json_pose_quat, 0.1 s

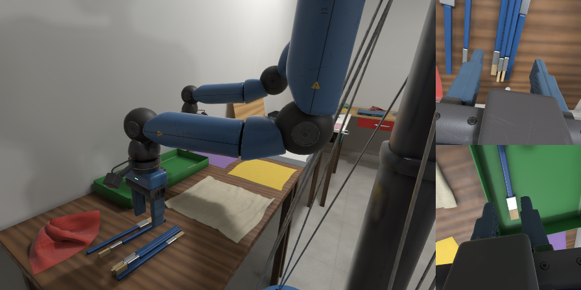R 603 -82 131, 12 -1 -99, 99 1 12, 30. L 382 314 111, 0 0 -100, -100 8 0, 58. Base. Camera -2 626 456, 50 -80 -32, -84 -54 4
{"right": {"position": [0.603, -0.082, 0.131], "rotation": [0.046, 0.704, 0.708, 0.042], "gripper": 0.030}, "left": {"position": [0.382, 0.314, 0.111], "rotation": [0.001, 0.677, -0.736, -0.001], "gripper": 0.058}, "base": [0.000, 0.000, 0.000]}

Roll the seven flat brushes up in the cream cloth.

{"right": {"position": [0.612, -0.082, 0.131], "rotation": [0.051, 0.703, 0.707, 0.046]}, "left": {"rotation": [0.001, 0.674, -0.738, -0.001]}}
